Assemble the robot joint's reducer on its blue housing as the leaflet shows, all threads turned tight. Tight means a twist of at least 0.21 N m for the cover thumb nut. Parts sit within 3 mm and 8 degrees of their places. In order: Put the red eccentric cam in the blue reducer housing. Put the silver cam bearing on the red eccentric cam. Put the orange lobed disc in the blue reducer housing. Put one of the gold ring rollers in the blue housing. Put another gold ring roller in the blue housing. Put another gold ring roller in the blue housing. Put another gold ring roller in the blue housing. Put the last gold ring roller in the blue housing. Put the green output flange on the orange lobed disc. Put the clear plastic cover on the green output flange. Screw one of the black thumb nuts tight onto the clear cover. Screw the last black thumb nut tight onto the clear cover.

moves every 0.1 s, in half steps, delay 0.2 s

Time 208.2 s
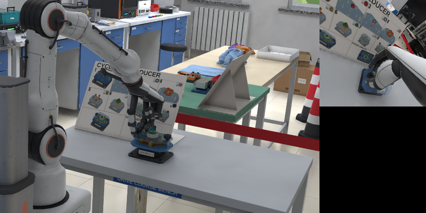C516 R491649724499600499562501578040t521532678i534593678m509593677r486557594l470556585e421541618

R502502523t505520496
R507502525t505521496m500500501
R512502524t506525495
R517502521t501526495
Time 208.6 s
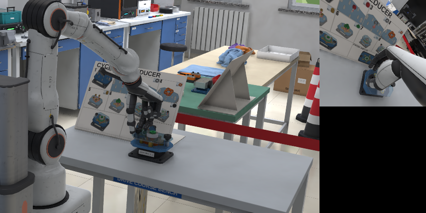C516 R490649726499600498562502578042t519530678i534593678m509593677r486557594l470556585e422541620

R519500514t496513497
R517502507t496497501m500502501
R514498502t497487503
R515498498t498486503
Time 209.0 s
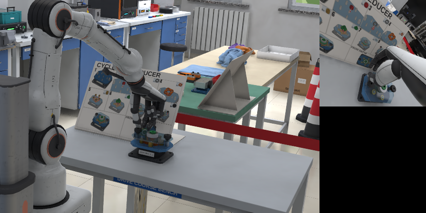C516 R493649730499600499562501578016t525555673i534593678m509593678r486557594l470556585e425542624

R516500494t498487502
R513502489t497489502
R511502484t496490502
R507502481t495489502
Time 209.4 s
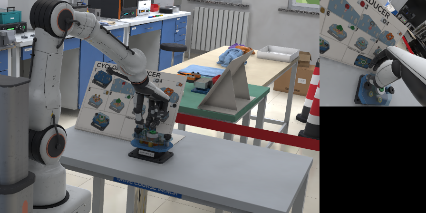C516 R497649731500600500562501578027t524545676i534593678m509593678r486557594l470556585e426542625

R504504478t494488502
R501504475t495487502
R495504476t496486502
R490502478t499486502
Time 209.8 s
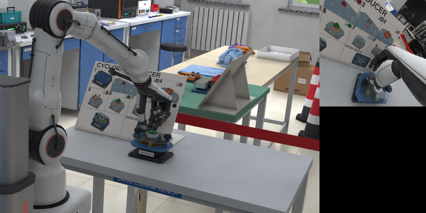C516 R499649728500600500562500578027t520544676i534593678m509593678r486557594l470556585e426542624

R485504481t501488501
R482504482t504492501
R479506486t505497500m500495498
R476506489t505501500m500491497
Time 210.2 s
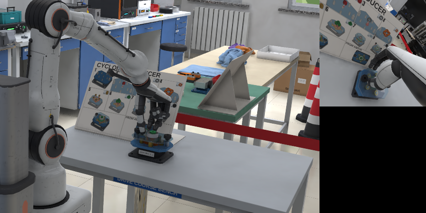C516 R498648724501600500562499578043t516532677i534593678m509599680r486557594l470556585e424542621

R476504495t506503500m500493498
R479504500t507504500m500499500
R482504505t507505500m500501500
R485504510t508507500m500502501
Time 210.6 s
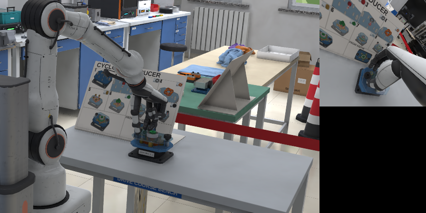C516 R494649723500600500562500578039t517532677i534593678m509591677r486557594l470556585e421541619

R485504515t508508500
R489504518t509511499i499500500
R495504519t509513499
R498504522t508516498
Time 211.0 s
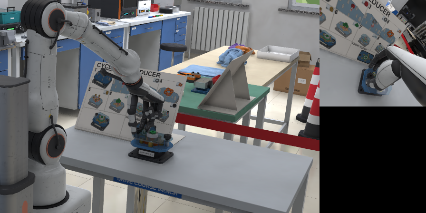C516 R491649724500600499562501578041t518530678i534593678m509593678r486557594l470556585e421541618

R504504522t505518497
R509502519t500516497m500502501
R513502514t497510498
R516502511t495504499m500504501
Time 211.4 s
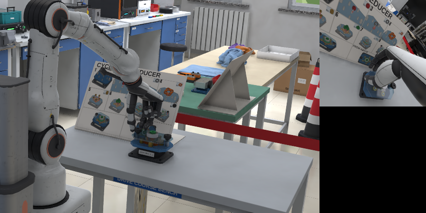C516 R491649729500600499562501578027t529543676i533593678m509590677r486557594l470556585e423542621

R517502505t495500500
R516500502t495497501m500500499
R515500498t495495501m500499500
R516502494t495494501
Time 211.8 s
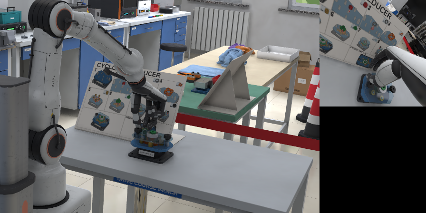C516 R494649731499600499562501578023t525549675i533593678m509594678r486557594l470556585e425542624

R515502490t496493501
R512502487t496493501
R507502483t497492501
R504502480t497492501
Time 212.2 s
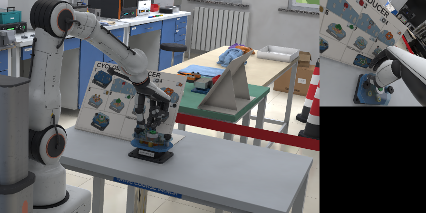C516 R498649730499600500562501578026t522546676i533593678m509593678r486557594l470556585e426542625

R500502479t498490502
R496502478t499489502
R490502478t500489502
R485504481t502490502
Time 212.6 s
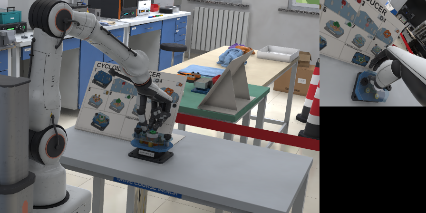C516 R499649727500600500562500578027t519545675i533593678m509593678r486557594l470556585e425542624

R482504484t504490502
R479506486t505493501
R474506488t506495501m500492498
R474506495t508496501m500498499
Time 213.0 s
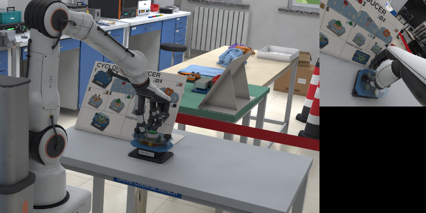C516 R498648724501600500562499578037t516538677i533593678m509599679r486557594l470556585e423541621

R477504502t509497501
R478504504t511499501m500501500
R478506496t511502500
R477508485t510505500
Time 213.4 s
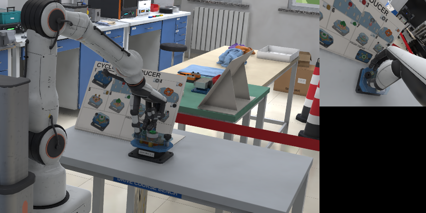C516 R493649723500600499562501578039t517532677i533593678m509592677r486557594l470556585e421541618

R484508485t506506499
Rt502505500
Ri501500500
Rt499503500
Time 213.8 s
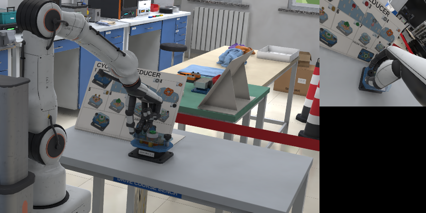C516 R490649721500600500562500578034t526538677i533593678m509593677r486557594l470556585e419541615

Rt498503500
hold
Rt497502499
Rt496502499
Rt496504499i500499500m500499500
Rt498504500i500497501m500496501
R501508496
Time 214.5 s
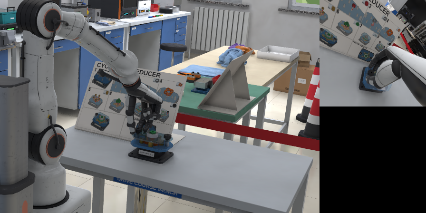C516 R490649721500600500562500578031t524541677i534593678m509593677r486557594l470556585e419541615

Rt499499500i500496500m500495500
R499510496498502499500i500494500m500494500
R499510496498512499500i499493500m500494500
R499510496498526501500i499494500m500495500
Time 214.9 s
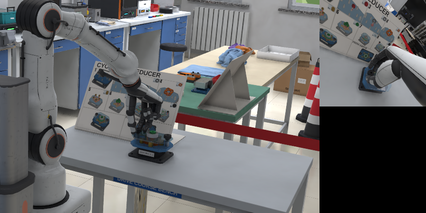C516 R490649721500600500562500578027t523542677i534591679m509589678r486557594l470556585e419541615

R497510495498534501500t499500500i499492500m500494500
R497510495498538501500i500493500m500499500
R497510495496542501500t501509498i499496498m500496498r500500499l500500499
R497510495496544501500t502522494i498491496m499490495r500500496l500500497
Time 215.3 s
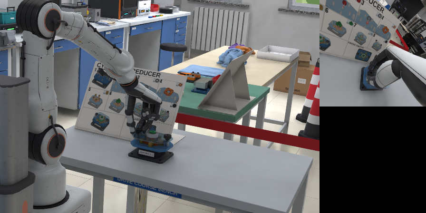C516 R490649721500600501574499567022t521540677i534584679m509583679r486557594l470556585e419541615

R497508495496546499500t504534488i496485493m499483491l501500496
R499506498496546499500t505535487i497484493m498482491r500500496l501501496
R499506498498546501500t507534488i496483493m498481491r500500496l501501496
R499506496498548501500t509534488r500500496
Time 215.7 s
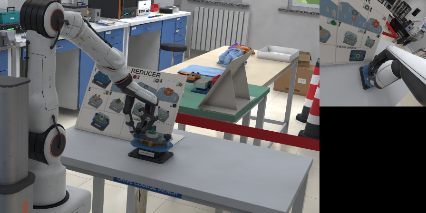C516 R490649721500600501592500539017t519543676i534582678m509583678r486557591l470556582e421541618

R499506496498546501500i496485494r500501496l500501497
R499506496498546501500t511534488r499501496l500501497
R500506494498548501500
R500506494498550501500t514534488m500482492r499501496l500501497
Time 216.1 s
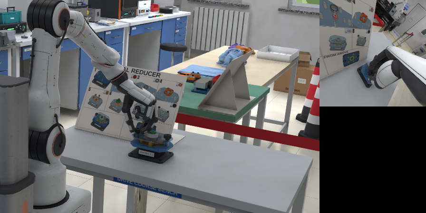C516 R490649722500600501600499507016t515544675i534580677m507583678r486557586l470557578e424542626

R499506496499550502500
R499506498499548502500t516534488i496484494m500483492r500501497l500501497
R499504498499544504500t517534488r500502498
R498504499499528504500
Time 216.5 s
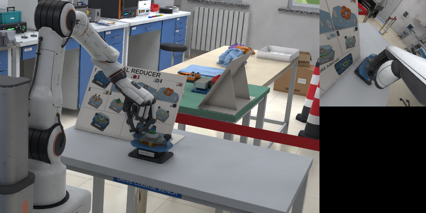C516 R490649721501600500596499472015t513545675i534581677m508581677r486558582l469559574e427543635

R499506502499512502500t519534488i496482493r500502499
hold
Rt521534487
Rt516526492i497486495m499488494
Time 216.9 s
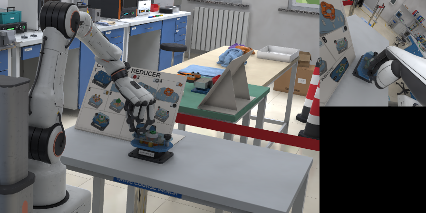C516 R490649720501600500588499453014t512545675i534581678m509580677r486560580l469559572e429545641

Rt506509498i499495498m500496498
Rt500499500i500501500m500501500
Rt500499500
Rt501498500i500502500m500501500
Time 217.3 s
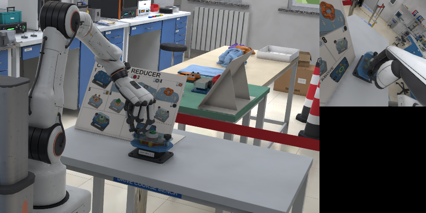C516 R490649720501600500588499453015t512545675i534582678m508580677r486560580l469559572e429545641

Rt502498500i500503500m500502500
R498504499t503495500i500508500m500507499r500499502l500499502
Rt507493501i500512501m500512500
Rt507496501i500513501m501512500r500498508l501497507
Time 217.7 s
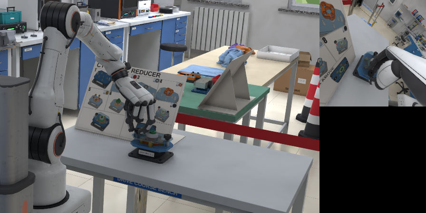C516 R490649721500600500588500452020t512542675i534583677m508583677r486560580l469559572e429545642

Rt506501501i500512501m501511501r500498506l501498505
Ri500509502l502497505
Rm501507502r500500503l501499506
Rm501506503r500500503
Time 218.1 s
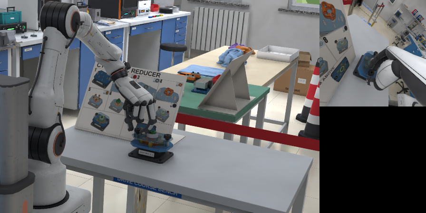C516 R490649721500600500588500452034t520538676i533595677m509593676r486558587l469556579e429545642

Rt501501500i501504501r500500503
Ri501503501r499500503
Rr499500503l500500501
Ri501502501m500504502r500500503
Rt500502501i501499501m500502502
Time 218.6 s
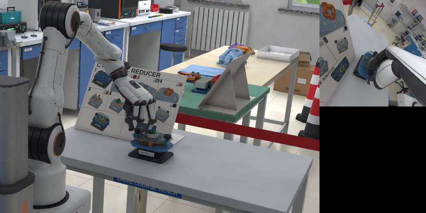C516 R489649721500600500588499452034t521540676i533595678m509594677r486558591l470555584e429545642

Rt500504500i500495500m500497501
R501504496t500504500i500494499m500496500
Rt500502500i500493500m500495500
R499504498499502502500t500501500i500494500m500495500
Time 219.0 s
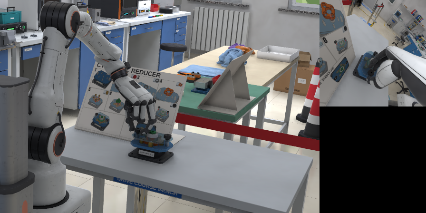C516 R490649721501600499588499452031t521541677i534594679m509593678r486558594l470555585e429545642

R501504498499514502500i500495500m500495500
R501506498500528500500i500492499m500495500
R499506498500534500500m500495500
R497504497499534502500i499494500m500495500
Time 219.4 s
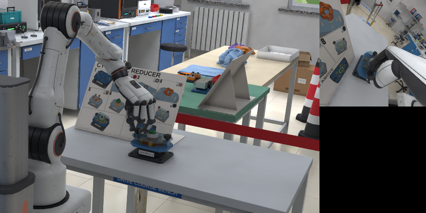C516 R490649721500600499585499448024t521541677i534587679m509586678r486558594l470555585e429545643

R497504497499534502500i499493499m500500499
R498506499499534502500t502510498i499497499m499496498r500500499l500500499
R498506499499522502500t503524493i498491496m499490495r500500496l501501497
Rt505536488i496486494m499483493l501501496
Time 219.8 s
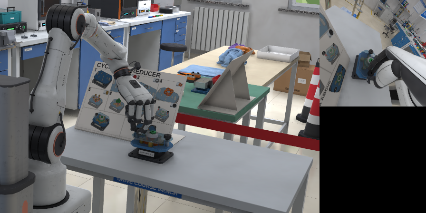C516 R490649721501600500569499428021t520541677i534582679m509584679r486558594l470555585e432548650

R497504497t505537486i496484493m499482491r500500496l501501496
Ri496483493m499481491r500500496l501501496
Rt503528491i497487496m499486494l501500498
Rt501509498i499496499m500495498r500500501l500500501
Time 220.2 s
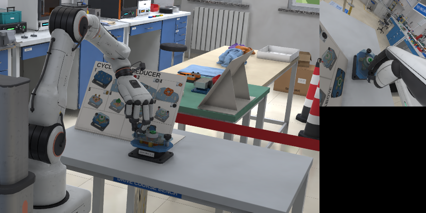C516 R490649721501600499562499422017t520544677i534581678m509584678r486558590l470556581e433549653

Rt500499500i500501500m500501500r500500503
Rt500498500i500502500m500501500l500500502
Rt500498500i500502500m500502500
Rt500498500i500503500m500502500
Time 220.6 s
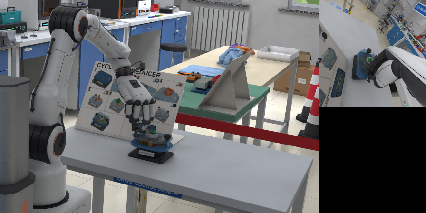C516 R490649721501600499562499422019t520543677i534582678m509585678r486557589l470556580e433549653

Rt500495500i500508500m500508500r500500501l500500501
Rt501496500i500512500m500509500r500500502l500499502
Rt501499500i500513501m500509500r500500503
Rt501502500i500511501m500506501l500500502
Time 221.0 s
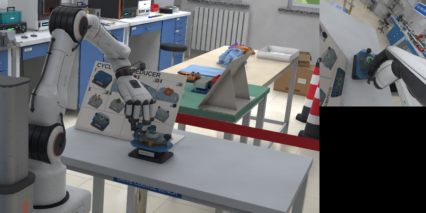C516 R490649721500600499562499422028t520538677i534586677m509589677r486557590l470556582e433549653

Ri500510502m500504501l500500502
Rr499500501
hold
Ri501508502m501501501
hold
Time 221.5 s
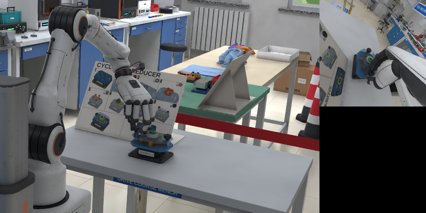C516 R489649721500600499562499422033t521539677i533593677m509596678r486557593l469556585e433549653

Rm501500501
hold
R504500495t500497500i501512502m500503501
R504478495t500491500i501519501m500510500
R504452495502500501500t500486500i501526500m499517500
R505432497502498499500t500483500i502532499m499516499
R501432496500494500500t500482500i501521499m500515500
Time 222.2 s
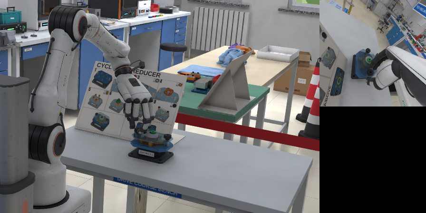C516 R489646721500600499562499422046t521534677i533601678m510602678r486557594l469556585e433549652

R495436496497484497500t500482500i500509500m500514500
R490446493493474494500t500482500i499505501m500516500
R486454492494462492500t500482500i499508501m500517500
R484462489492454491500t500482500i500513500m500517500
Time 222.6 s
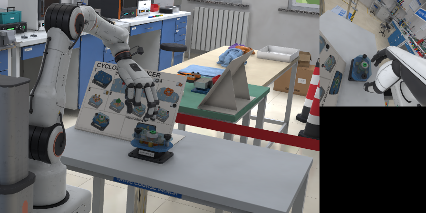C516 R490634720501600499567499426088t521514677i534628678m509620678r486557594l469556585e431547647

R483466487493452490500t501483499i500511501m500517500
R483468487495452488500t501488498i500507500m500513500
R483468487497452489500i500504499
R483468487497454489500i500505498
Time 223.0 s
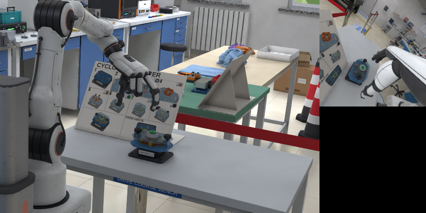C516 R486624718510599494589489456134t521488676i534643678m509644678r486557594l469556585e425543635

R483468487498454487500i500505499
R484468485499452487500
R485470485501454490500
R485470485503458490500
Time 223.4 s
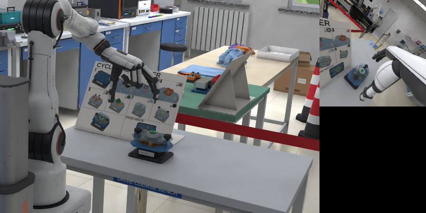C516 R483617716521598497597479492136t522485675i534649677m509649678r486557594l469556585e421541617

R489476488503464490500
R493482490502472492500
R494488492501482496500
R497492495502490499500
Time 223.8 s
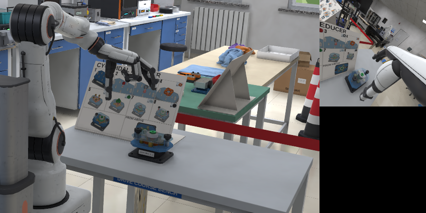C516 R480612714528596505594472519136t522485675i534649677m509649678r486557594l469556585e418544598

R499494498502494499500
R500498500
hold
hold
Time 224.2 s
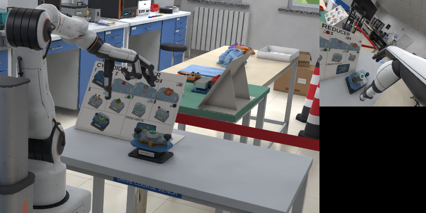C516 R479610713530595509591469529136t522485675i534649677m509649678r486557594l469556585e417546592

hold
hold
hold
hold
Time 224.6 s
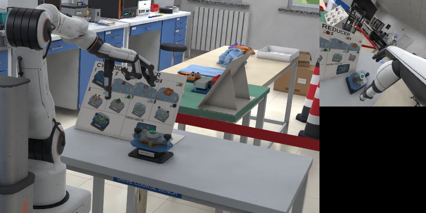C516 R480610713530595509591469528136t522485675i534649677m509649678r486557594l469556585e417545592

R501500498
hold
hold
hold
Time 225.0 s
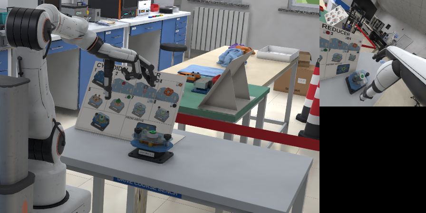C516 R480610713530595509591469528136t522485675i534649677m509649678r486557594l469556585e417545592

hold
hold
hold
hold
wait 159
done
